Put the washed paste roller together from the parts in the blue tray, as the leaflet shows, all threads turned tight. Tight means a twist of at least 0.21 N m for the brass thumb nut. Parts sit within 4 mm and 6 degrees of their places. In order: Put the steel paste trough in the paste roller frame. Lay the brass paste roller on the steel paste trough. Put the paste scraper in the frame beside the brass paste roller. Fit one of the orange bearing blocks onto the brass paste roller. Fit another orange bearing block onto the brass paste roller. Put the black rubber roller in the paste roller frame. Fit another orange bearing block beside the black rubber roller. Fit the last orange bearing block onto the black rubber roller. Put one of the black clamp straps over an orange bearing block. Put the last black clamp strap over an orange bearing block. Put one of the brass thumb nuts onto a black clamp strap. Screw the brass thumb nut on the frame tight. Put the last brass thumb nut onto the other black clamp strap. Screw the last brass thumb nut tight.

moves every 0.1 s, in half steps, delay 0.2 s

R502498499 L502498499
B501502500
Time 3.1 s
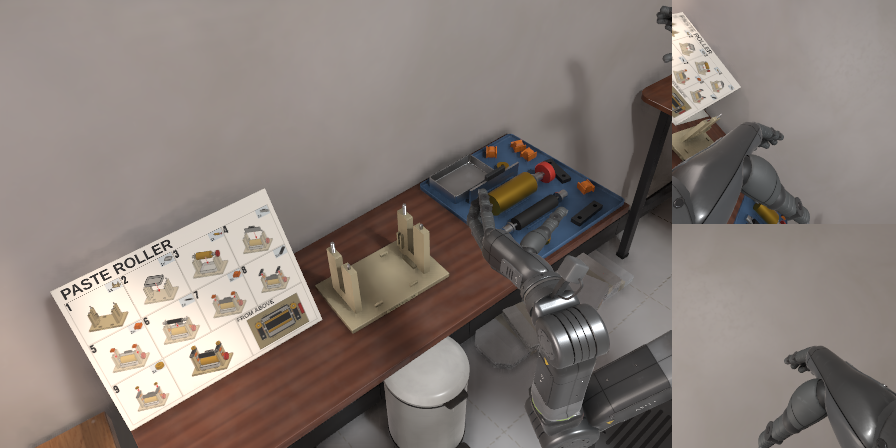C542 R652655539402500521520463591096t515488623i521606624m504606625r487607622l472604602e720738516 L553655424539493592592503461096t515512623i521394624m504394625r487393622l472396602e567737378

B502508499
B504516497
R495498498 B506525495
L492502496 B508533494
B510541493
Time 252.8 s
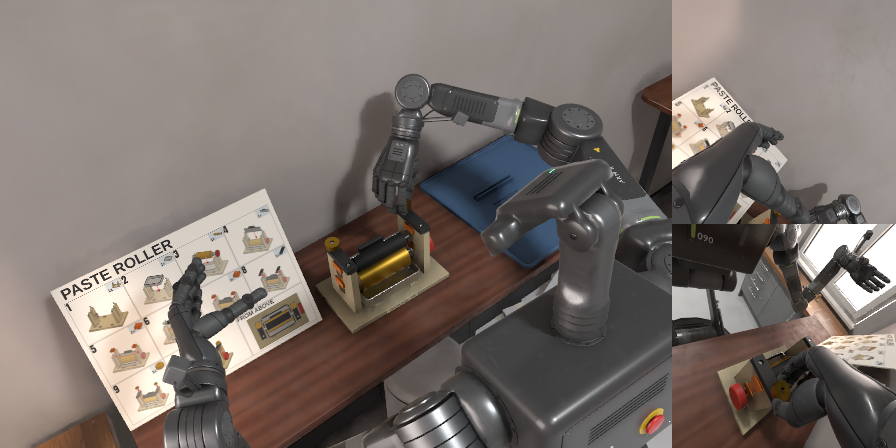C542 R512704485501600500438501421022t514529624i521566626m504565626r487559622l473561609e599670485 L442655398552493585585503448096t515512623i521394624m504394625r487393622l472396602e449737352

R501498497499612503500e568432482
R501498497499604503500
R501498497501600502500
R501498497501596502500e501422468
R501498497501596502500
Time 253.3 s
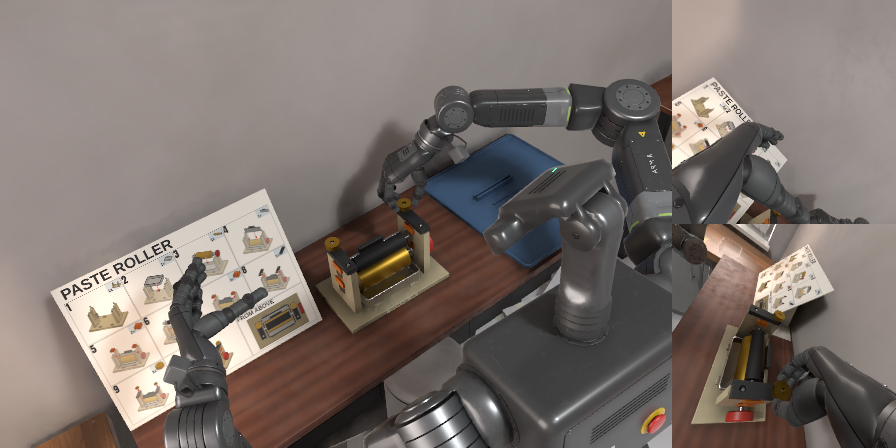C542 R512704484501600500400501502022t514528624i521566626m503565625r487559622l473561609e614656481 L442655398552493585585503448096t515512623i521394624m504394625r487393622l472396602e450737352

R499498498500596500500
R499498498500604500500e437428459
R499498498502612499500
R500498500502620499500
R498498501501624497500
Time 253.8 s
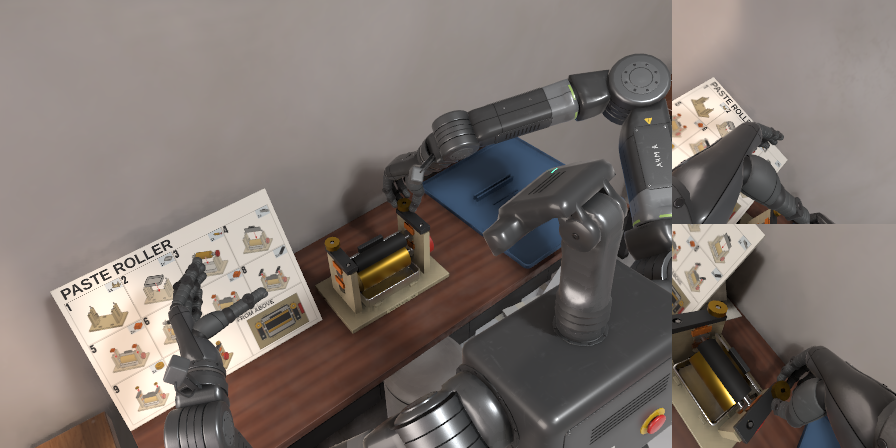C542 R512704484500600499434501575022t514528624i521566626m503565625r487559622l473561609e605638472 L442655398552493585585503448096t515512623i521394624m504394625r487393622l472396602e449737352

R501498502499626498500
R501498502499624498500
R501498502502624499500e391512462
R501498502501618497500
R502498499499578498500
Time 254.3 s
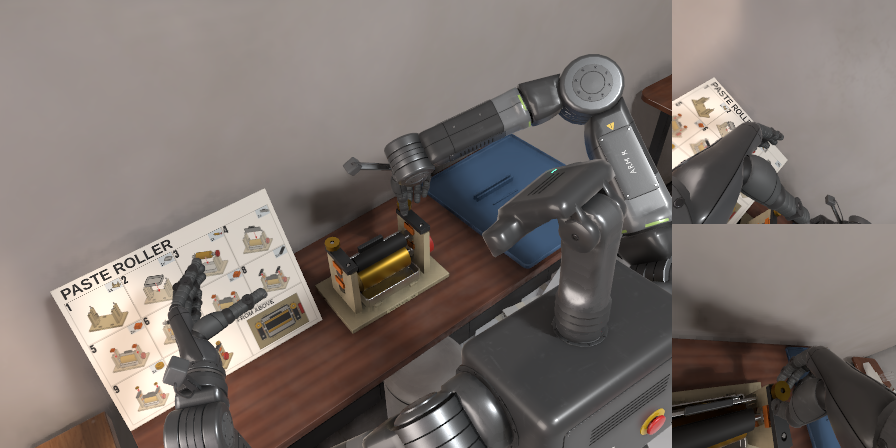C542 R512704484499600499528501596022t514528625i521565626m503565625r487559622l473561609e579635463 L442655398552493585585503448096t515512623i521394624m504394625r487393622l472396602e449737352

R502498499499536498500
hold
hold
hold
Rt502507499i500496499m500498500
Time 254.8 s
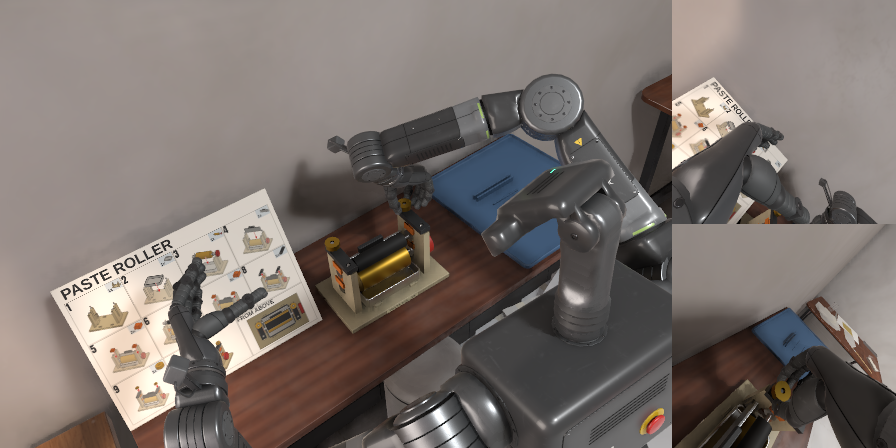C542 R512704484500600501567500574022t513528624i521565626m503565625r487559622l473561609e571638461 L442655398552493585585503448096t515512623i521394624m504394625r487393622l472396602e449737352

R502498499498494501500t499500500i500499500m500499500
R502498499498456501500t500499500i500501500m500501500r500501500l500501500e529484505
R504498499498412501500t500498500i500502500m500502500r500502500l500502500
R505498496500382500500t500498500i500502500m500503500r500503500l500503500
R505496496501376502500t500497500i500503500m500503500r500504500l500504500e604492537
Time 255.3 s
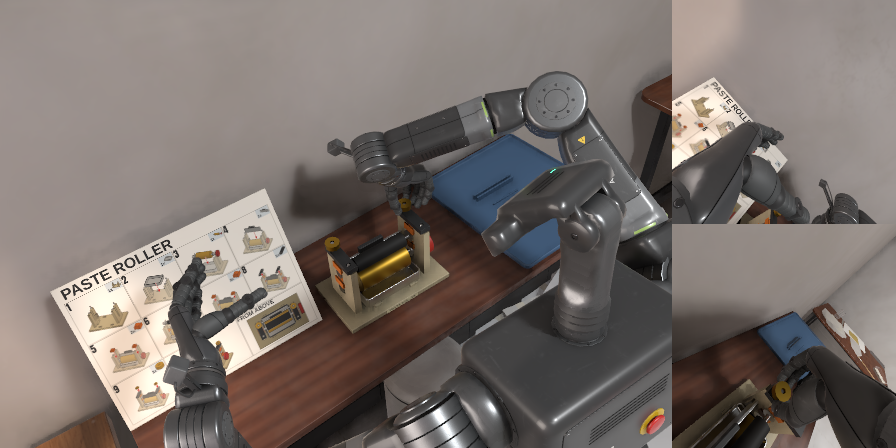C542 R511704485500600500546500589026t513526625i521567626m503566626r487559622l473562609e577636462 L442655398552493585585503448096t515512623i521394624m504394625r487393622l472396602e449737352

R503498497501376502500t501496500i500504500m500504500r500509500l500509500
R503498497501378502500r500509500l500509500e611524543
R504498499500378500500t501499500m501502500r500508500l500507500
R504498499498382501500t501500500e594554543
R504498501498390501500
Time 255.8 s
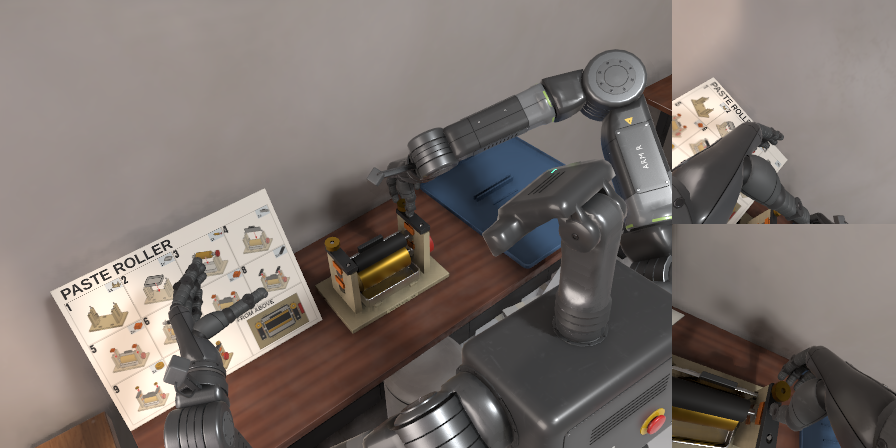C542 R512704484500600500456500590034t514522625i521572626m503571626r487569622l473572610e597637470 L442655398552493585585503448096t515512623i521394624m504394625r487393622l472396602e449737352

R504498501499400503500
R505498502499404503500
R505500502498404501500
R503500503498404501500
R503500503498396501500
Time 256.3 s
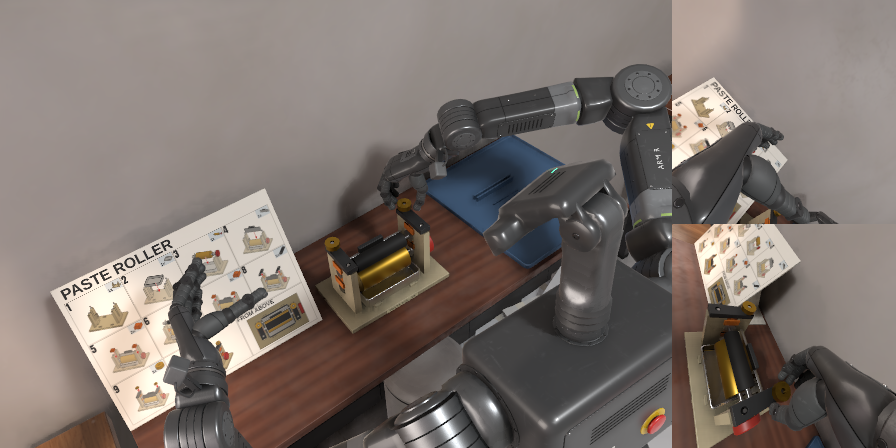C542 R512704484501600500401501516035t515522625i521572626m504571626r487572622l473574610e614655481 L442655398552493585585503448096t515512623i521394624m504394625r487393622l472396602e449737352

R503498501500392500500
R503498501500386500500e427550511
R502498499500380500500
R502500499498378501500
R502500499500378500500t500502500i500497500m500499500r500499500l500501500e371510478
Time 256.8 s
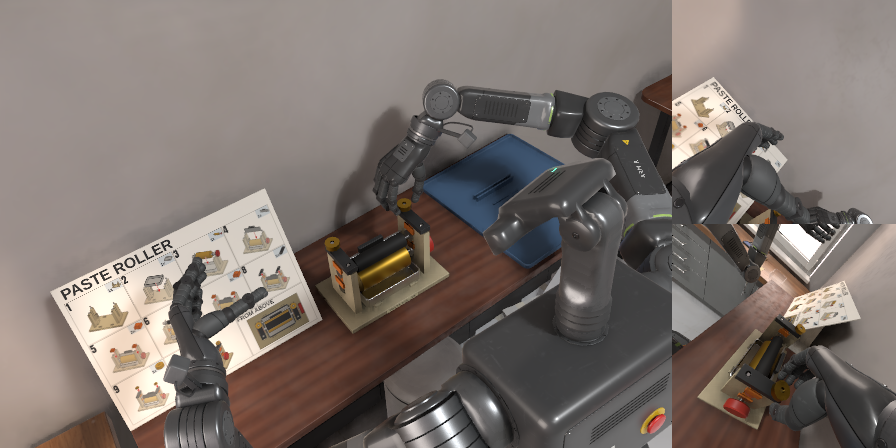C542 R513704485501600500427501432035t515522625i521572626m504571626r487572622l473574610e601669485 L442655398552494585585503448096t515512623i521394624m504394625r487393622l472396602e449737352

R502498499500404500500t500507500i500493500m500494500r500495500l500496500
R502496499502450499500i500493500
Rt500506499i500493499m500494499r500494500
R506498500t500501499i500498499m500494499r500494500l500495500
R504498501500502500500t501502499i500496499m500499499r500493500l500494500
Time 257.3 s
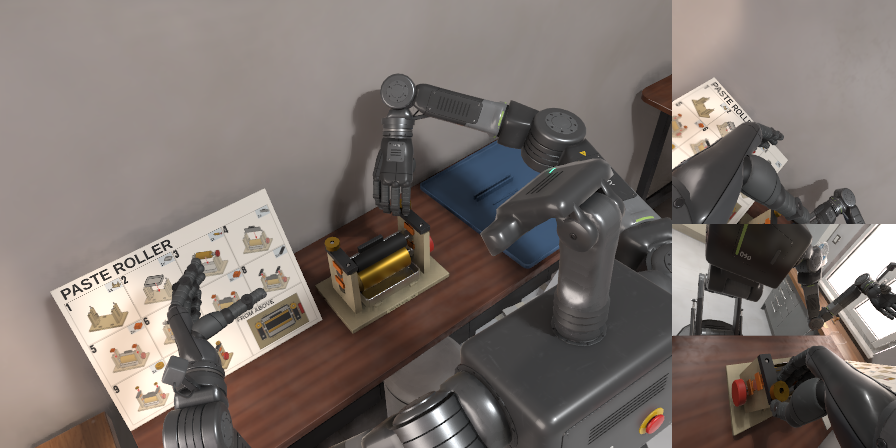C542 R512704484500600500480500402025t515527625i521567626m504566626r487568622l473571610e583671481 L442655398552493585585503448096t515512623i521394624m504394625r487393622l472396602e449737352

R504498501500504500500t501507499i499494499m500498499r500494500l500491500
R504498501500530500500t502512498i499492499m500497499
R504498499502570499500i499492498e575496520
R504498499502604499500
R504498499500620500500t501511497e620482515
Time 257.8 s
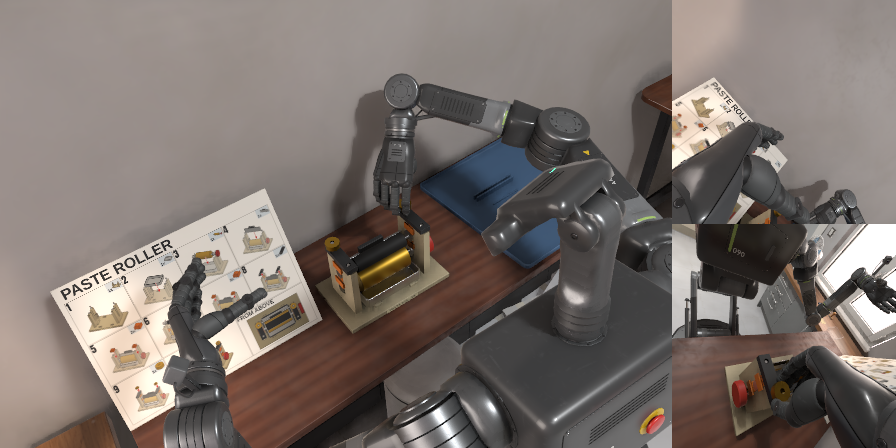C542 R512704484500600500469500405023t515528625i521566626m504566626r487559622l473561610e584671482 L442655398552493585585503448096t515512623i521394624m504394625r487393622l472396602e449737352

R504498499499620503500i500491498m500496499
R501498497499618503500m500495498e592448491 Le500500500
R501498497501612502500
R501498497501604502500e543418472
R501498497501598502500
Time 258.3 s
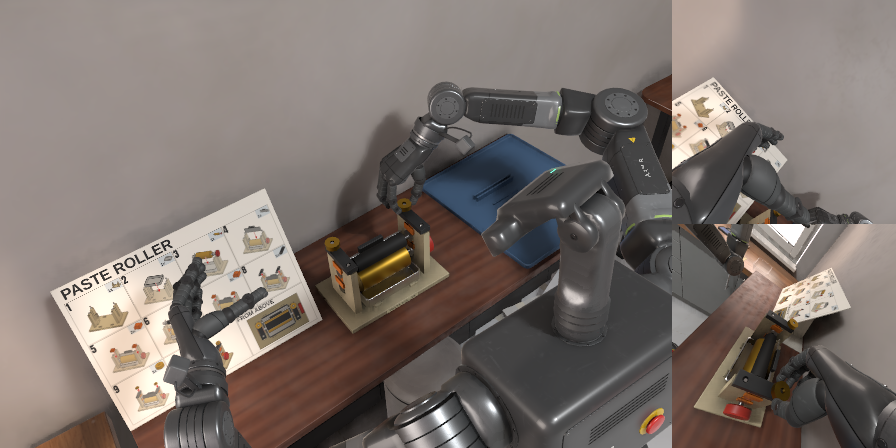C542 R512704484501600500402501479022t514528624i522565626m503565625r487559622l473560610e612662484 L442655398552493585585503448096t515512623i521394624m504394625r487393622l472396602e449737352

R502498499501596502500
R502498499500596500500
R501498497500598500500e458422460
R501498497502606499500t503512497
R502498499502614499500
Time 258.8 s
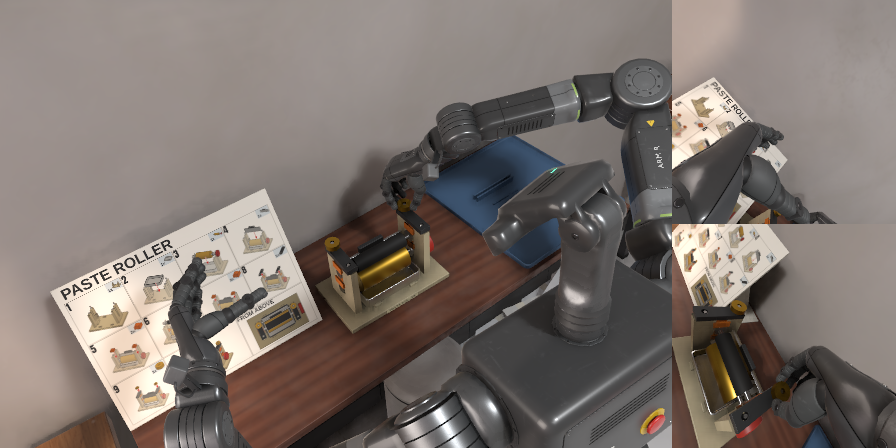C542 R512704484500600499417501556022t514528624i522565626m503565625r487559622l473560610e611644476 L442655398552493585585503448096t515512623i521394624m504394625r487393622l472396602e449737352

R502498499502620499500e397446449
R500498500502624499500
R500498500501624497500e386502472
R502498499501624497500
R503500501499626498500
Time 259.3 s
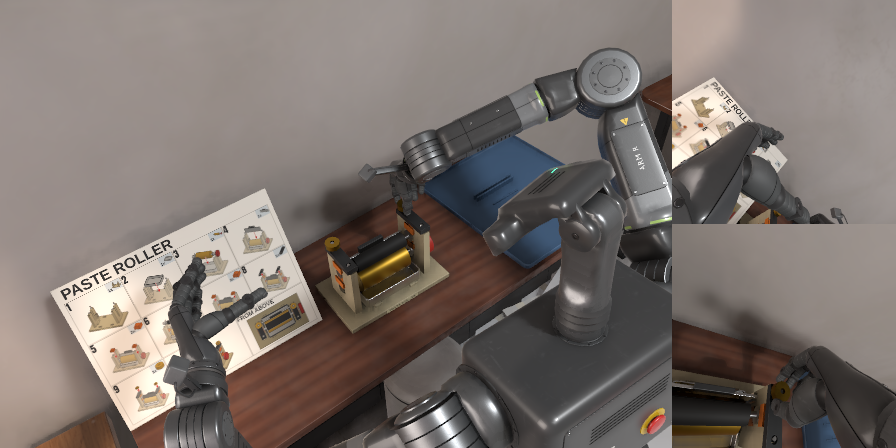C542 R512704484499600500500500600022t514528624i522565626m503565625r487559622l473560610e589634466 L442655398552493585585503448096t515512623i521394624m504394625r487393622l472396602e449737352

R502498499502612499500
R502498499502574499500
Rt504512497i498492497
hold
hold
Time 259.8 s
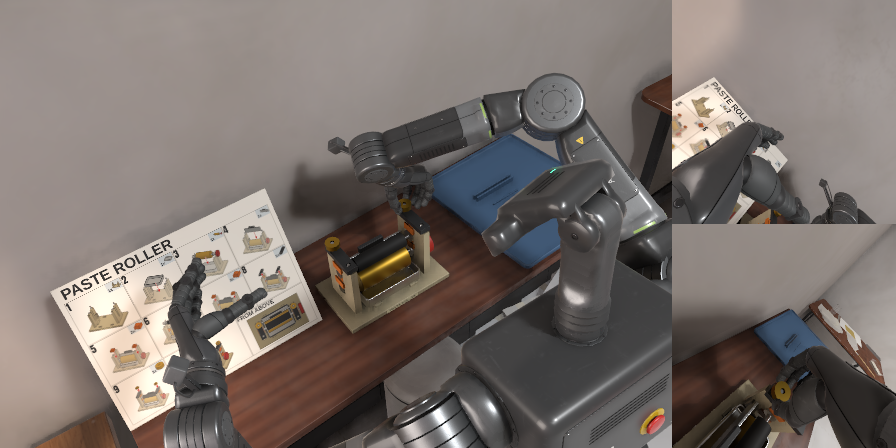C542 R512704485500600501567500574022t514528624i522565626m503565625r487559622l473560610e572639462 L442655398552493585585503448096t515512623i521394624m504394625r487393622l472396602e450737352

hold
hold
R501498497
R501498497498502501500
hold
hold
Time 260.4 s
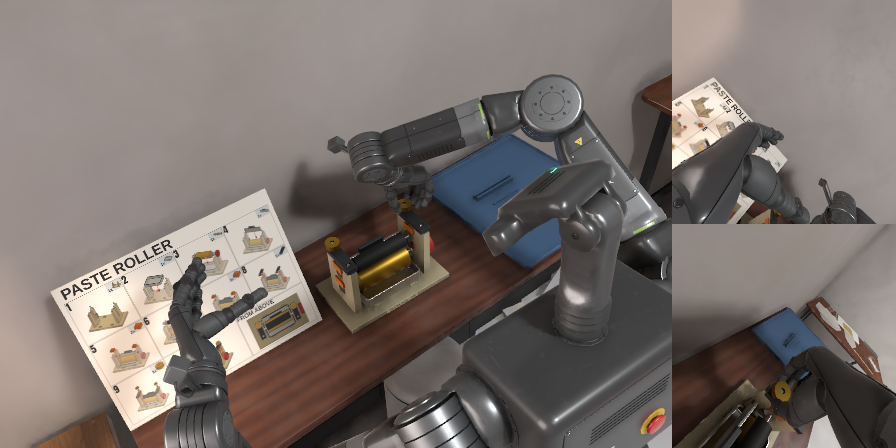C542 R512704484500600501567500574022t515529624i521566626m503565625r487559622l473560610e572639462 L442655398552493585585503448096t515512623i521394624m504394625r487393622l472396602e450737352

Rt502508498i500494498m501497499
R499498498500494500500t500502500i500498500m500499500
R501498497500454500500t500499500i500501500m500501500r500501500l500501500
R501498497500410500500t500498500i500501500m500501500r500502500l500502500e565476517
R503498497500384500500t500498500i500502500m500501500r500503500l500503500
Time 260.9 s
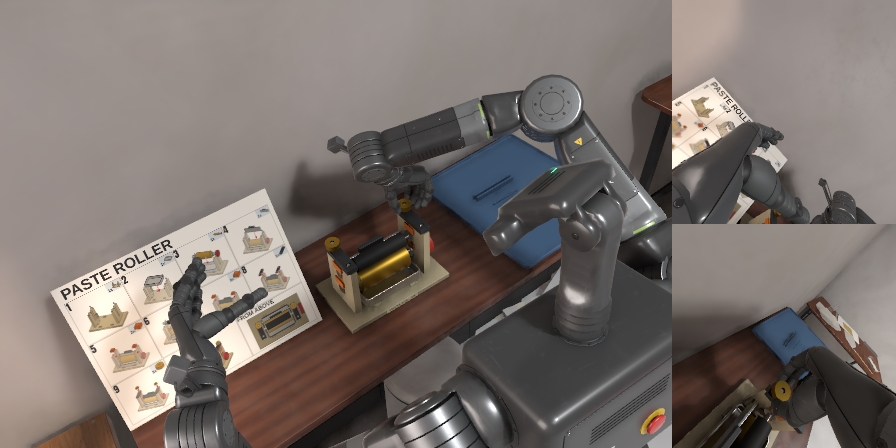C542 R511704484500600500560500580024t515528624i521567626m503567626r487559622l473560610e573639463 L442655398552493585585503448096t515512623i521394624m504394625r487393622l472396602e450737352

R506496498500376500500t500497500i500502500m500502500r500503500l500503500
R506496498501378502500t500495500i500504500m500505500r500507500l500507500e610510542
R504498499499378503500t500496500m501505499r500509500l500509500
R503498497498380501500m501502500r500508500l500509500e604540542
R504498499500382500500
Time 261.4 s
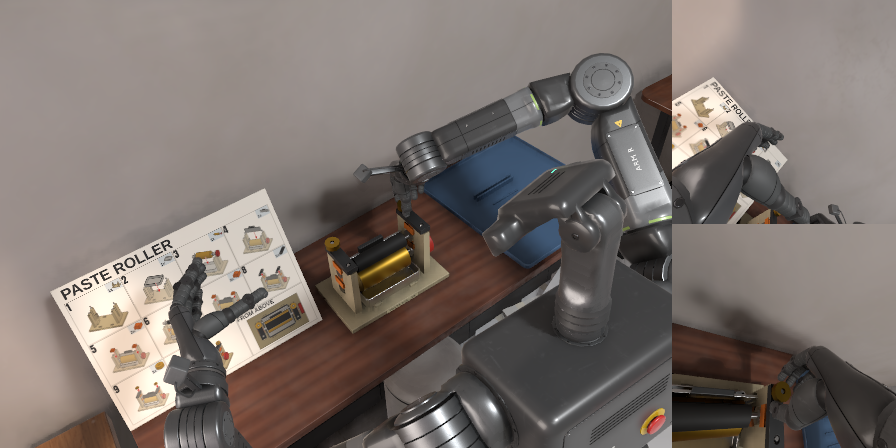C542 R512704484500600500465500594034t515523624i521571626m503572625r487567622l473569610e597639472 L442655398552493585585503448096t515512623i521394624m504394625r487393622l472396602e449737352

R504498501501388502500i500500499m500499500
R505500502499396503500e560564532
R505498502499402503500
R504498501498402501500
R504500501498402501500
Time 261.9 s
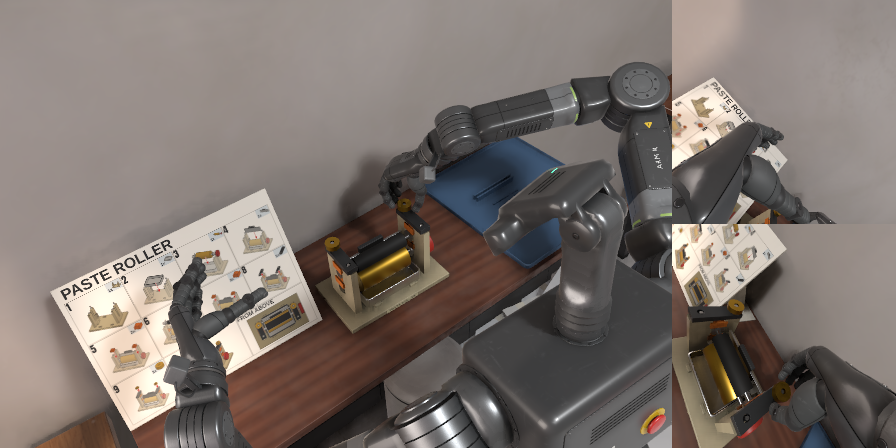C542 R512704484501600500407500538035t515522624i521572625m504571625r487571622l473574610e612650479 L442655398552493585585503448096t515512623i521394624m504394625r487393622l472396602e449737352

R503500503498396501500
R503500501500390500500
R503498501500384500500
R502498499500380500500e396534501
R502498499500378500500
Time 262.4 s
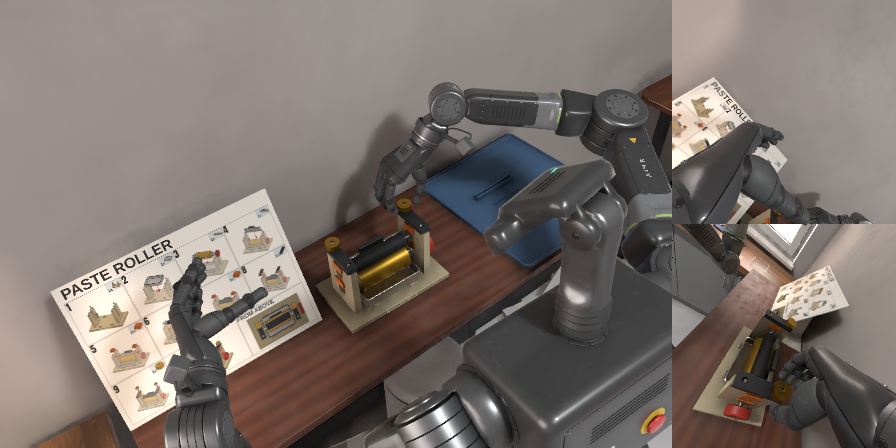C542 R512704484501600500416501446035t515522624i521572625m504571625r487572622l473574610e605669485 L442655398552494585585503448096t515512623i521394624m504394625r487393622l472396602e449737352

R502498499500378500500t500502500m500499500r500498500
R502500499500410500500t500506500i500496500m500495500r500494500l499497500e398498475
R502498499500454500500
Rt500505500i500496500m500495500r500494500l500496500
R506498500502500499500t500499500i500496500m500495500r500494500l500495500
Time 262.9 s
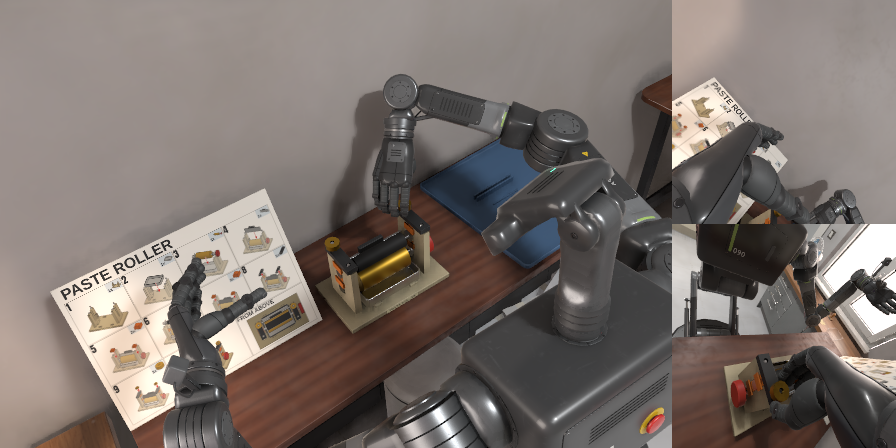C542 R512704484499600499480499402027t515526625i521569625m504567625r487567622l472572610e582671481 L442655398552493585585503448096t515512623i521394624m504394625r487393622l472396602e450737352

Rt500499500m500495500r500494500l500495500
R502498499501504497500t501503499i500501500m500500499r500498500l500494500
R502498499501534497500t501508498i500499499m500499499
R504500499500576500500t501511498i500497499
R506498498501608502500t501510498e618496526
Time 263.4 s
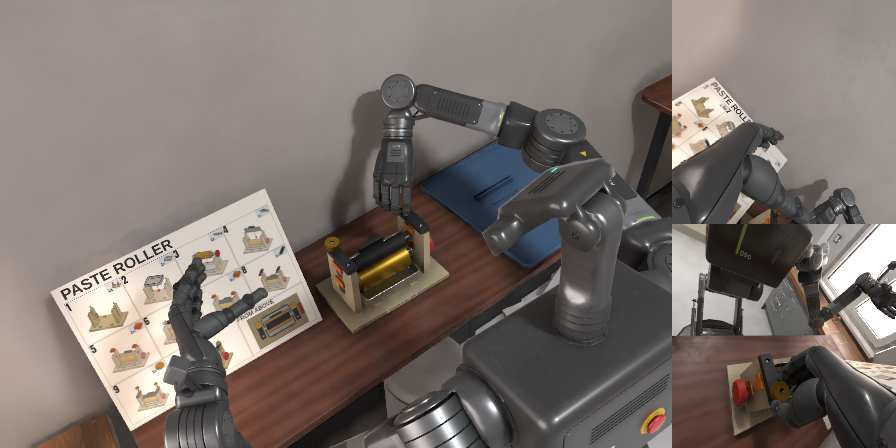C542 R512704484501600500474501403024t515527624i521567625m504564625r487561622l472564610e584671482 L442655398552493585585503448096t515512623i521394624m504394625r487393622l472396602e450737352

R507496495501620502500t502510498i500496500m500498500
R504498494500620500500t503510498i500495499m500497499e605466503
R502496493499616503500e588448492
R500498494499610503500t504511497i499493498m501495498r500499500l500499500e567430480
R500498494499604504500i499494499
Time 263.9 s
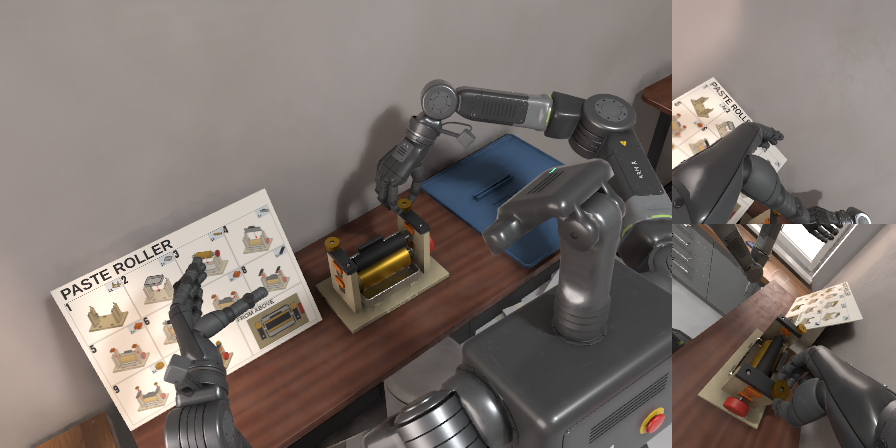C542 R512704485502600501411502455022t513529624i521567625m504565625r487561622l473563610e605669485 L442655398552493585585503448096t515512623i521394624m504394625r487393622l472396602e449737352

R500498494501598502500
R500498494501596502500
R498498494500596500500e475422466
R498498494500600500500
R498498494500606500500
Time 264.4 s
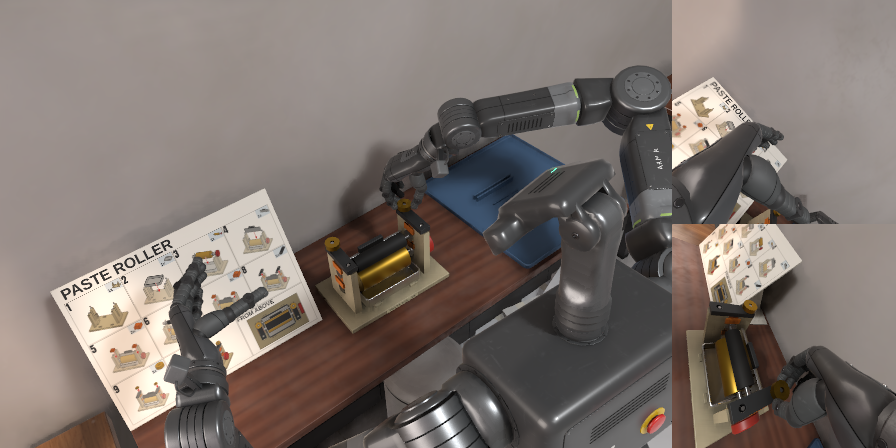C542 R512704484500600500410501543021t513529624i521567625m504564625r487560622l473562610e613649478 L442655398552493585585503448096t515512623i521394624m504394625r487393622l472396602e449737352

R497498497502614499500t505512497m500496499e412436455
R497498497502620499500
R495498498502622499500e386458447
R496498499502624499500e385486458
R496498501502624499500
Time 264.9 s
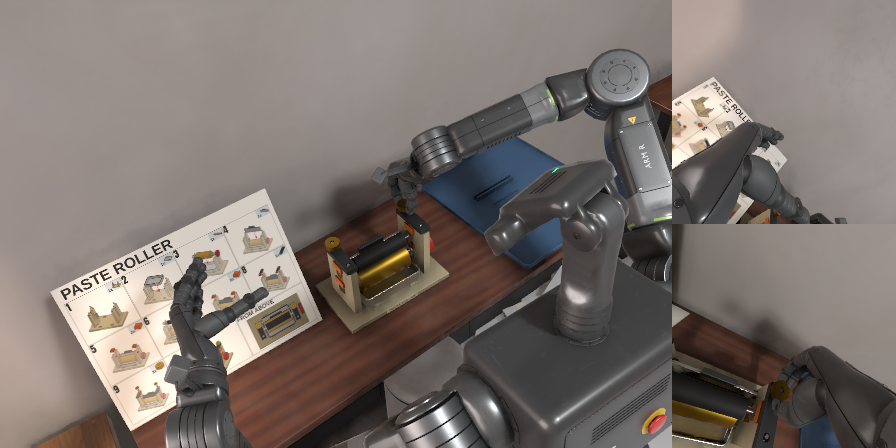C542 R512704484500600499482501598021t514529624i521567625m504564625r487560622l473562610e593635468 L442655398552493585585503448096t515512623i521394624m504394625r487393622l472396602e449737352

R496498501502624499500
R496498501502612499500
R498498501502570499500
R499498503500528500500t506511497
hold
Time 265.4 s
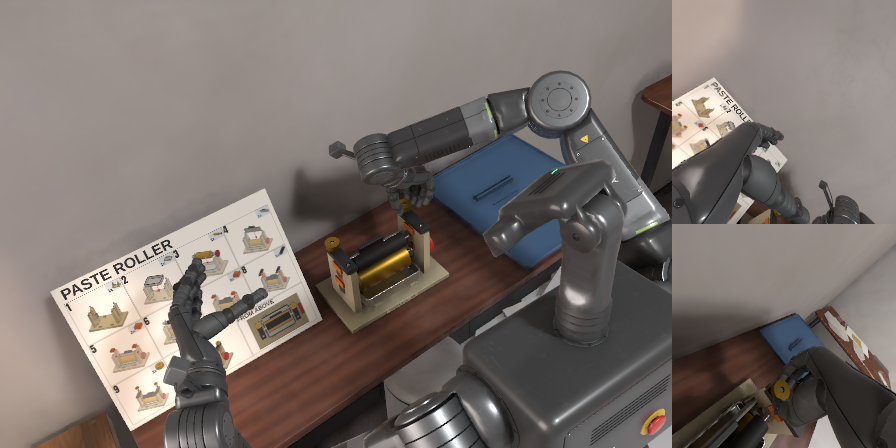C542 R512704484500600500566500575021t514530624i521567626m504565626r487560622l473562610e572639462 L442655398552493585585503448096t515512623i521394624m504394625r487393622l472396602e449737352

hold
Rt505510498
R499498503500494500500t502504499i500497499m500498499
R499498503500456500500t499500500i500501500m500501500e529482503
R499498503501412502500t500499500r500501500l500501500
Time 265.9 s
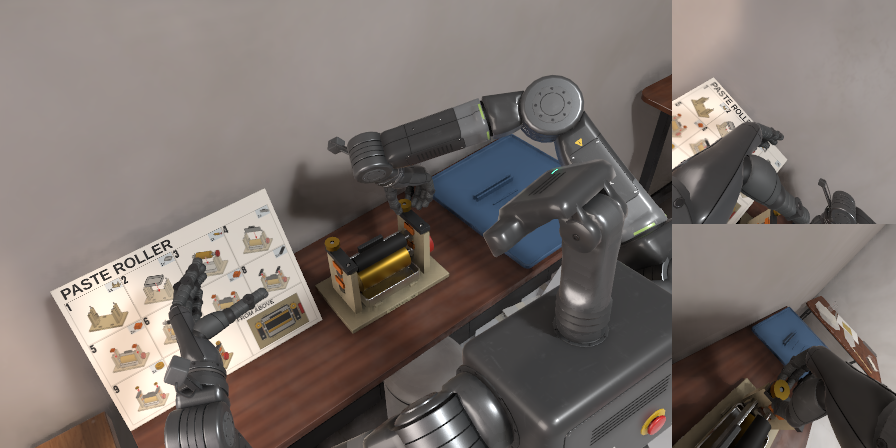C542 R512704484500600500567500575022t515529624i521567626m504564626r487560622l473562610e571639462 L442655398552493585585503448096t515512623i521394624m504394625r487393622l472396602e449737352

R500498500501382502500t500498500i500501500m500502500r500502500l500502500
R504498499501376502500t500498500i500502500m500502500r500503500l500503500e604492537
R503498497500378500500t500496500i500504500m500503500r500505500l500505500
R505498496500378500500t500495500i500503500m500504500r500509500l500509500
R506498498500380500500t501496500i500501500r500508500l500508500e605544545
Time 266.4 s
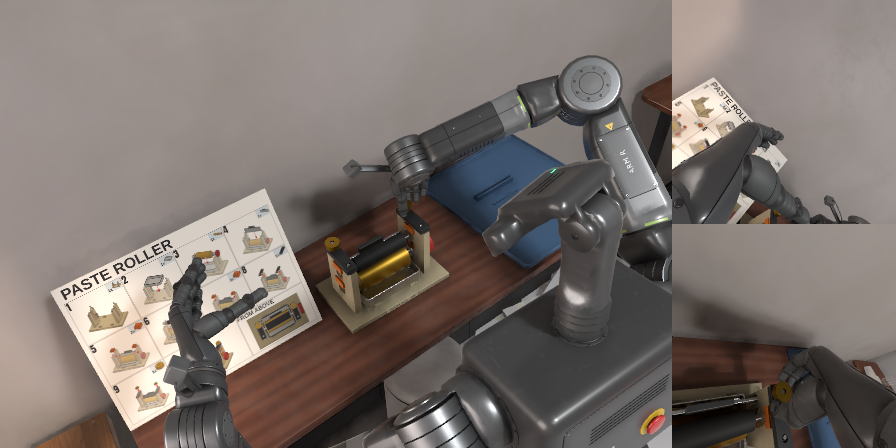C542 R511704484500600500486500599029t514525624i521571626m503568626r487564622l473566610e592636469 L442655398552493585585503448096t515512623i521394624m504394625r487393622l472396602e449737352

R506498500498382501500t501498500
R504498501498392501500e576556535
R504498501499398503500
R503498501499402503500
R504500501498404501500
